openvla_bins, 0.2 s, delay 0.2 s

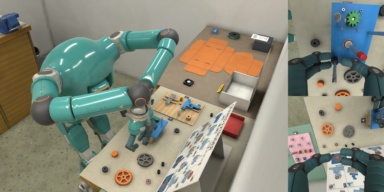R -17 177 932, -1 77 64, 61 -51 61, 18, tips 0 -18 129, 12 17 130, -12 17 130. L 0 155 1187, 0 77 64, 85 33 -40, 18, tips 0 18 129, 12 -17 130, -12 -17 131. Base. Camera 1783, 1 -77 -64

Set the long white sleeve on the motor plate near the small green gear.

128 128 128 128 128 128 36 128 128 128 128 128 128 128 128 128 129 102 107 128 128 128 36 128 128 128 128 128 128 128 128 128 128 128 128
